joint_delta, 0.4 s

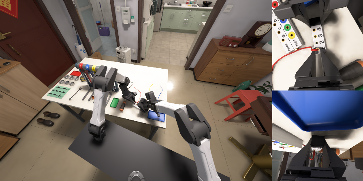R joints 48 49 89 4 69 -25, 386 134 15, 10 66 -74, -99 16 0, 30. L joints -4 40 102 48 64 69, 406 214 43, -12 -45 -88, -97 24 0, 13. Camera 23 30 740, 57 25 -78, 40 -92 0

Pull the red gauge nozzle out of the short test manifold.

R500500501499501500490 L500502497502500499487
